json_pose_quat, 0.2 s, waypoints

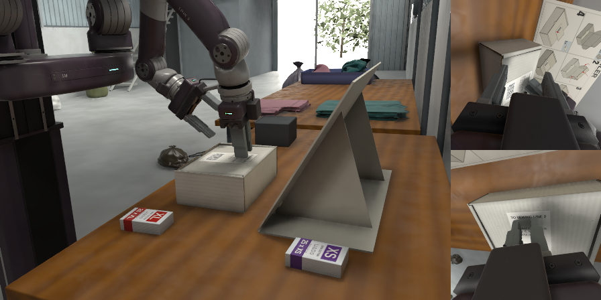R 529 9 97, 0 25 -97, 2 -97 -25, 19. L 423 104 132, 80 0 -60, 60 0 80, 60. Base. Camera 833 -776 330, -39 88 -27, 92 39 -4
{"right": {"position": [0.529, 0.009, 0.097], "rotation": [0.127, -0.992, -0.010, -0.003], "gripper": 0.019}, "left": {"position": [0.423, 0.104, 0.132], "rotation": [0.316, 0.632, 0.635, 0.313], "gripper": 0.060}, "base": [0.000, 0.000, 0.000]}

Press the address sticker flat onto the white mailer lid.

{"right": {"position": [0.508, 0.012, 0.100], "rotation": [0.038, -0.999, -0.010, -0.005], "gripper": 0.030}, "left": {"position": [0.427, 0.154, 0.146], "rotation": [0.282, 0.646, 0.650, 0.285], "gripper": 0.062}}
